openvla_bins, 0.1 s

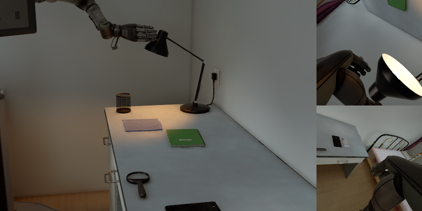R -499 -48 1160, -1 96 27, 82 16 -55, 114, tips 18 -13 147, 25 124 148, 5 125 149, -15 125 145, -33 123 122. L -36 -367 2214, 95 -7 31, -31 -30 90, 83, tips 18 -5 148, 25 -107 149, 5 -106 149, -15 -107 145, -32 -101 131. Camera 655, 0 -96 -27

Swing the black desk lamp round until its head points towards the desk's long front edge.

128 128 128 128 128 128 255 128 128 128 128 128 128 128 128 128 128 128 128 128 128 128 136 128 131 128 128 128 169 128 127 128 128 129 128 128 130 128 128 130 128 128 128 128
